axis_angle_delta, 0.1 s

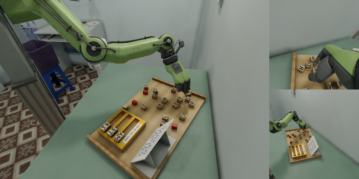R 491 -563 892, 19 1 -98, -21 -98 -5, 15, tips 15 26 124, 15 68 126, 6 43 74, -10 40 66. Base. Camera 46 -919 1361, 37 67 -64, 84 -54 -8

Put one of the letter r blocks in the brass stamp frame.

position: 1.4 -0.6 -0.5; rotation: 0.23 -0.90 -0.36 3.0; gripper: 1.5; thumb: 0.0 0.0 0.0; index: 0.0 0.0 0.0; middle: 0.0 0.0 0.0; ring: 0.0 0.1 0.0
